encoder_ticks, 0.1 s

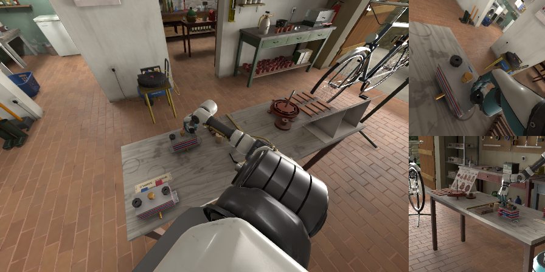R joints 5 46 95 48 -62 -1, 469 -455 118, 0 3 -100, 100 9 0, 14, tips -10 33 119, 25 57 124, 7 67 126, -10 43 56, -22 42 51. Torso joints 429. Base. Head -50 49. Camera 41 -66 729, 42 -50 -75, -77 -64 0
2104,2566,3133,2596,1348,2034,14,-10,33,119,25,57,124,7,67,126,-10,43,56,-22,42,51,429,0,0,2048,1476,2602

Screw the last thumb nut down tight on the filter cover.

2101,2556,3139,2553,1342,2076,0,20,66,108,21,45,118,5,44,115,-10,43,56,-21,41,51,428,0,0,2048,1477,2602
